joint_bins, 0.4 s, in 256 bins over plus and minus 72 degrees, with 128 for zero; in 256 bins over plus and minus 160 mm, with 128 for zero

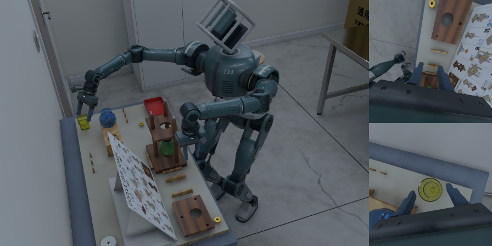R joints 94 60 -94 66 -91 60 7, 625 -477 113, 50 0 -87, 0 -100 -1, 76. L joints 112 26 -104 55 -71 98 87, 589 230 228, 0 0 -100, 87 -50 0, 36. Torso joints 307. Base. Camera 1401 987 1252, -57 -55 -61, -67 74 -5

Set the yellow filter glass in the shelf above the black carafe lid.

125 126 128 125 128 125 127 177 128 128 128 128 128 128 128 83 128 128 128 128
